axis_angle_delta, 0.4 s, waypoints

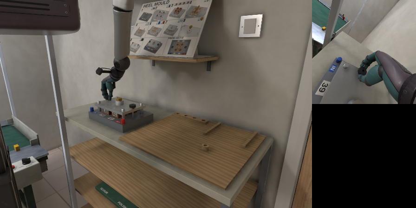R 407 425 108, 0 14 -99, -7 99 14, 23, tips 15 25 124, 23 63 125, 6 64 125, -10 43 56, -22 42 51. Base. Camera -9 -557 380, 58 76 -29, 80 -60 -1

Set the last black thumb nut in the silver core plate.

position: -0.1 0.0 -0.1; rotation: -0.02 0.03 -1.00 18.8; gripper: 0.9; thumb: 0.4 2.4 -0.7; index: -0.2 -1.3 -0.4; middle: 0.0 -0.9 -0.3; ring: 0.0 0.0 0.0; little: 0.0 0.0 0.0
base: 0.0 0.0 0.0
